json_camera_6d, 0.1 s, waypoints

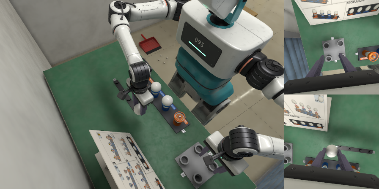R -13 61 806, -2 53 85, -54 -72 44, 49. L 259 260 669, -1 53 85, -54 -71 44, 64. Base. Camera 848, 1 -53 -85
{"right": {"position": [-0.013, 0.061, 0.806], "rotation": [-0.841, 0.452, -0.299, -0.542, -0.718, 0.437], "gripper": 0.049}, "left": {"position": [0.259, 0.260, 0.669], "rotation": [-0.840, 0.453, -0.298, -0.542, -0.715, 0.442], "gripper": 0.064}, "base": [0.000, 0.000, 0.000]}

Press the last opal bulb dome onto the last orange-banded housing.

{"right": {"position": [0.081, 0.076, 0.794], "rotation": [-0.835, 0.458, -0.303, -0.549, -0.708, 0.444], "gripper": 0.039}, "left": {"position": [0.259, 0.260, 0.669], "rotation": [-0.837, 0.459, -0.297, -0.547, -0.715, 0.435], "gripper": 0.064}, "base": [0.000, 0.000, 0.000]}
